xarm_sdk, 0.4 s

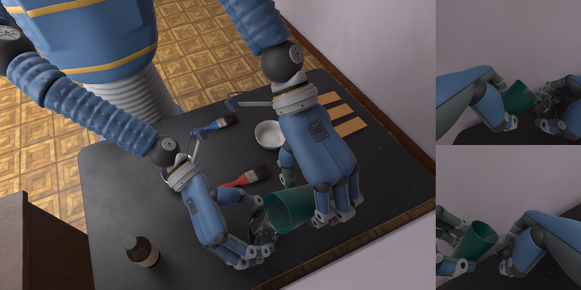R 967 240 74, 41 78 -47, 88 -47 0, 71, tips 26 24 198, 37 121 199, 7 122 200, -22 117 193. L 965 337 156, 25 -2 -97, -96 -11 -24, 69, tips 27 -26 198, 37 -121 200, 7 -120 200, -22 -115 193. Camera 1093 90 722, -52 19 -83, 39 92 -4
right.set_servo_cartesian([966.5, 239.7, 74.3, -180.0, -61.7, 62.2])
right.set_gripper_position(393)
right.move_thumb(26.3, 24.5, 197.8)
right.move_index(36.8, 120.9, 199.4)
right.move_middle(7.1, 121.9, 199.7)
right.move_ring(-21.8, 116.7, 193.2)
left.set_servo_cartesian([965.5, 336.6, 156.4, -165.9, -2.8, -84.4])
left.set_gripper_position(380)
left.move_thumb(26.8, -25.8, 197.9)
left.move_index(36.5, -120.6, 199.8)
left.move_middle(6.9, -120.0, 199.5)
left.move_ring(-21.7, -115.4, 193.4)

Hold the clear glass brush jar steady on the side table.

right.set_servo_cartesian([966.6, 239.5, 74.1, -179.8, -61.7, 62.0])
right.set_gripper_position(312)
right.move_thumb(25.7, 46.5, 194.7)
right.move_index(36.6, 108.7, 197.5)
right.move_middle(7.3, 113.8, 197.4)
right.move_ring(-21.7, 115.3, 192.8)
left.set_servo_cartesian([964.5, 341.0, 145.3, -166.7, -16.8, -84.7])
left.set_gripper_position(299)
left.move_thumb(28.1, -48.9, 194.8)
left.move_index(36.6, -108.4, 197.2)
left.move_middle(7.2, -112.0, 197.6)
left.move_ring(-21.5, -113.8, 192.7)
